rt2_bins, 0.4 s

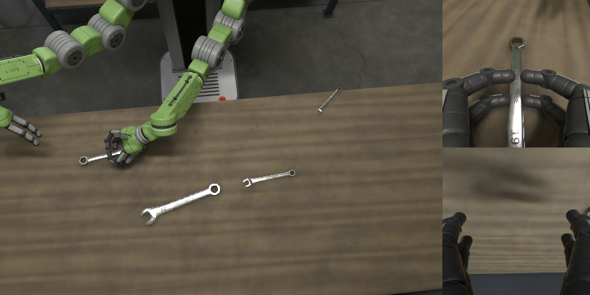R 560 -599 108, 34 0 -94, 0 100 0, 126, tips 18 -74 147, 18 74 147, -18 74 147, -18 -74 147. L 603 -314 22, 15 -83 -53, -98 -18 0, 5, tips 18 12 127, 18 -9 126, -18 -15 129, -18 15 129. Camera 966 34 1153, -29 3 -96, 9 100 1

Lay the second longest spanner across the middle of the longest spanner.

0 128 128 128 128 128 128 0 128 128 128 128 128 128 128 128 128 128 128 128 128 128 128 128 128 128 248 128 134 132 128 120 133 128 121 133 128 135 132
